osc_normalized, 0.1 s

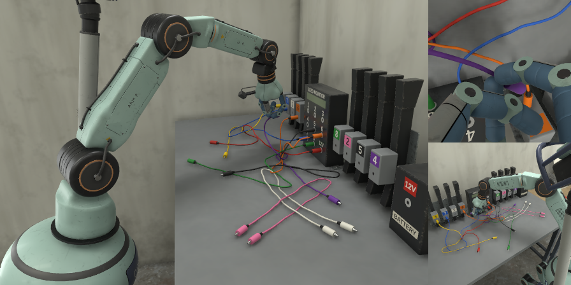R 524 344 119, 20 27 -94, 55 77 33, 13, tips 0 28 102, 8 -1 135, -5 -3 135. Base. Camera 199 -788 447, 9 94 -33, 99 -12 -6

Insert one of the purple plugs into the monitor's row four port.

[0.012, -0.013, -0.009, -0.010, 0.009, -0.097, 0.78, 0.000, 0.000, 0.000, 0.000, 0.000, 0.000, 0.000, 0.000, 0.000, 0.000, 0.000, 0.000]
